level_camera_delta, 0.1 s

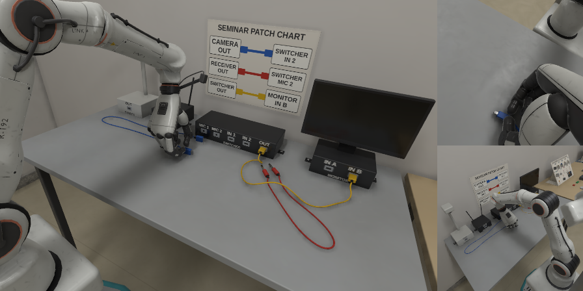R -89 450 717, 33 92 22, -39 34 -85, 0, tips 25 51 154, 26 80 157, 9 61 105, -14 57 93, -30 55 84. Base. Camera 467, 3 51 86, 100 -6 0

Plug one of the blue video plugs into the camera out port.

R501502503499500501500t500502500i500501500m499500501r500500501l500500500 B500500500
